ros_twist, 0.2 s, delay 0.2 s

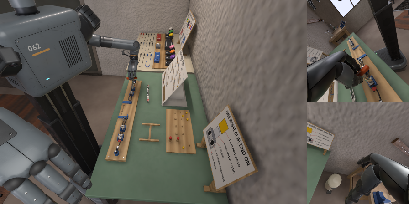R 477 -282 532, 0 0 -100, 100 0 0, 96, tips 17 -13 122, 29 106 123, 6 107 125, -18 107 121. L 71 496 133, 1 0 -100, -41 91 0, 9, tips 17 -34 123, 25 -61 124, 6 -58 124, -13 -41 58. Base. Camera 671 -299 794, -34 65 -68, 88 47 2

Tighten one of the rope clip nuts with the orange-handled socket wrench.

right_twist: {linear: {x: 0.000, y: 0.000, z: 0.000}, angular: {x: 0.00, y: 0.00, z: 0.00}}
right_gripper: {position: 0.096}
right_thumb: {thumb_x: 0.000, thumb_y: 0.000, thumb_z: 0.000}
right_index: {index_x: 0.000, index_y: 0.000, index_z: 0.000}
right_middle: {middle_x: 0.000, middle_y: 0.000, middle_z: 0.000}
right_ring: {ring_x: 0.000, ring_y: 0.000, ring_z: 0.000}
left_twist: {linear: {x: -0.004, y: 0.002, z: -0.003}, angular: {x: -0.01, y: -0.02, z: -0.65}}
left_gripper: {position: 0.000}
left_thumb: {thumb_x: 0.000, thumb_y: 0.000, thumb_z: 0.000}
left_index: {index_x: 0.000, index_y: 0.000, index_z: 0.000}
left_middle: {middle_x: 0.000, middle_y: 0.000, middle_z: 0.000}
left_ring: {ring_x: 0.000, ring_y: 0.000, ring_z: 0.000}
cmd_vel: {linear: {x: 0.000, y: 0.000}, angular: {z: 0.00}}
